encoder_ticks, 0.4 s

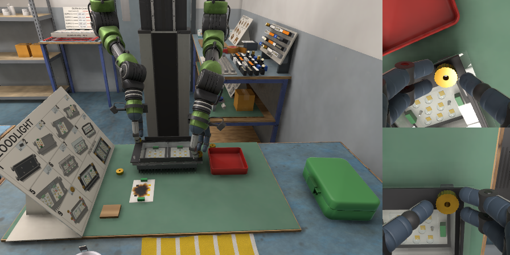R joints -28 -13 87 -24 -39 -143, 390 -90 852, 0 0 -100, -100 -9 0, 27, tips 0 -22 145, 12 22 147, -12 22 146. L joints -9 -1 76 20 -38 148, 487 134 852, 0 0 -100, 88 -48 -1, 27, tips 0 23 145, 12 -21 147, -12 -22 147. Torso joints 837. Base. Camera 1183 70 1347, -87 4 -50, 5 100 1
1732,1897,3043,1778,1605,416,27,0,-22,145,12,22,147,-12,22,146,1948,2033,2912,2281,1611,3733,27,0,23,145,12,-21,147,-12,-22,147,837,0,0,2048

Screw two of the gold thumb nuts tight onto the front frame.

1732,1896,3034,1773,1617,421,26,0,-22,145,12,21,146,-12,21,147,1946,2034,2902,2279,1621,3735,27,0,22,145,12,-21,147,-12,-21,146,837,0,0,2048
